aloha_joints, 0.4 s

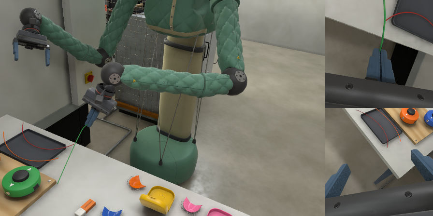R joints 22 9 5 107 46 -92 115, 823 -235 1044, 50 58 -64, 86 -36 35, 110. L joints 42 31 -50 93 46 -73 59, 871 117 905, 37 -26 -89, 19 -92 34, 0. Torso joints 827. Camera 1453 733 1476, -76 -41 -51, -52 85 8
[0.731, 0.535, -0.871, 1.623, 0.795, -1.282, 1.032, 0.00, 0.376, 0.159, 0.090, 1.874, 0.801, -1.602, 2.012, 1.00, 0.827]

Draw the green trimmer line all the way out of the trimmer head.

[0.799, 0.510, -0.841, 1.389, 0.949, -1.275, 0.821, 0.00, 0.376, 0.159, 0.090, 1.876, 0.801, -1.603, 2.013, 1.00, 0.826]
